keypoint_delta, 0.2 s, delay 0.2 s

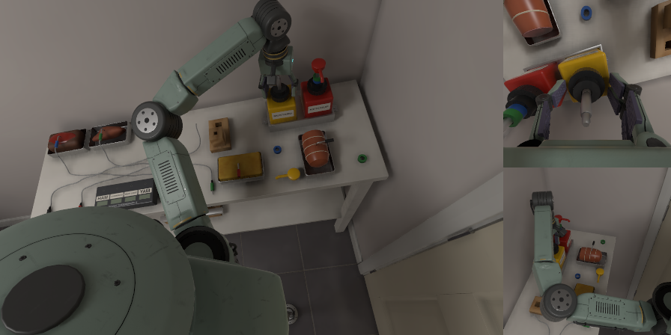R -25 693 573, 0 100 0, -98 0 18, 72. Base. Camera 837, -14 90 42, 99 16 0

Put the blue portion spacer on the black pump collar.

R500471494500499504499499497
